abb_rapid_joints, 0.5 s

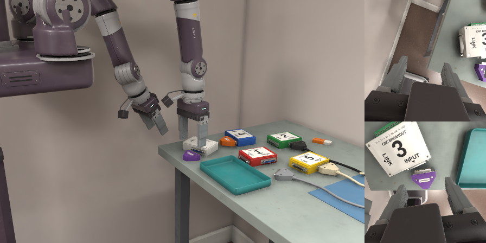R joints -3 50 28 92 -1 9 -6, 425 -169 66, 1 0 -100, 18 -98 0, 72. L joints -44 20 96 45 -89 22 138, 384 -8 61, 47 6 -88, 16 -99 1, 66. Torso joints 831. Camera -143 -1059 471, 49 82 -31, 86 -51 1
T_ROB_R: MoveAbsJ [-3.4,50.4,28.4,92.0,-0.9,8.6,-5.9], vmax, fine, tool0;
T_ROB_R: g_MoveTo 72.4;
T_ROB_L: MoveAbsJ [-44.0,19.6,96.2,45.1,-88.8,21.9,138.4], vmax, fine, tool0;
T_ROB_L: g_MoveTo 65.9;
Set_torso [830.5];

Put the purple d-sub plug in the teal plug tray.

T_ROB_R: MoveAbsJ [-3.7,52.2,28.3,90.5,-1.3,8.7,-4.7], vmax, fine, tool0;
